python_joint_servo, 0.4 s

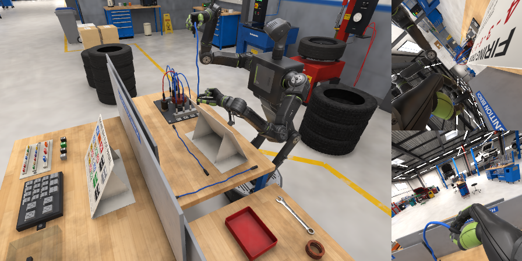R joints 96 20 -19 94 46 -100 85, 525 -120 1488, 46 77 -44, 89 -43 17, 10, tips 16 34 124, 24 58 125, 7 59 125, -10 43 56, -22 42 51. L joints 48 24 -17 93 97 -65 -133, 591 72 1185, 82 -57 -3, 57 81 10, 18, tips 15 -30 124, 24 -63 126, 6 -63 125, -10 -40 66, -21 -39 60. Torso joints 458. Base. Camera 1049 952 1708, -36 -72 -59, -90 44 0
right.servo_j([1.675, 0.354, -0.333, 1.648, 0.804, -1.742, 1.484])
right.gripper.move(0.010)
right.move_thumb(0.016, 0.034, 0.124)
right.move_index(0.024, 0.058, 0.125)
right.move_middle(0.007, 0.059, 0.125)
right.move_ring(-0.010, 0.043, 0.056)
right.move_little(-0.022, 0.042, 0.051)
left.servo_j([0.838, 0.416, -0.290, 1.620, 1.686, -1.129, -2.320])
left.gripper.move(0.018)
left.move_thumb(0.015, -0.030, 0.124)
left.move_index(0.024, -0.063, 0.126)
left.move_middle(0.006, -0.063, 0.125)
left.move_ring(-0.010, -0.040, 0.066)
left.move_little(-0.021, -0.039, 0.060)
torso.move(0.458)
base.move(0.000, 0.000, 0.000)

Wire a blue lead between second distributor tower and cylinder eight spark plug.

right.servo_j([1.675, 0.354, -0.332, 1.649, 0.804, -1.741, 1.485])
right.gripper.move(0.000)
right.move_thumb(0.019, 0.053, 0.117)
right.move_index(0.022, 0.048, 0.121)
right.move_middle(0.006, 0.050, 0.122)
right.move_little(-0.021, 0.041, 0.052)
left.gripper.move(0.000)
left.move_thumb(0.015, -0.035, 0.124)
left.move_index(0.024, -0.056, 0.125)
left.move_middle(0.006, -0.058, 0.125)
